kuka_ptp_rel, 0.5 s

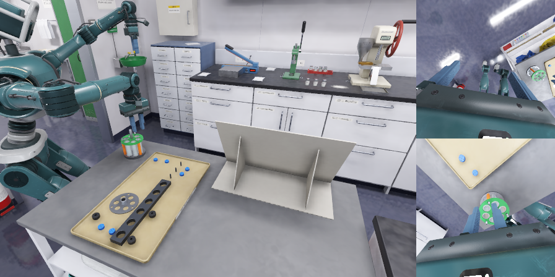R joints 101 57 -102 108 -85 86 -61, 440 -258 152, 0 0 -100, -93 -37 0, 27. L joints 119 30 -90 60 -74 115 -146, 530 233 404, 0 0 -100, 0 -100 0, 110. Torso joints 373. Base. Camera 388 -1202 592, 33 81 -49, 92 -38 -2

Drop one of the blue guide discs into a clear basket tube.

R: PTP_REL {A1 -8.59, A2 -0.15, A3 -1.97, A4 -13.42, A5 -4.11, A6 -7.71, A7 -12.68}
L: PTP_REL {A1 0.01, A2 0.06, A3 0.00, A4 0.08, A5 0.02, A6 -0.01, A7 0.03}
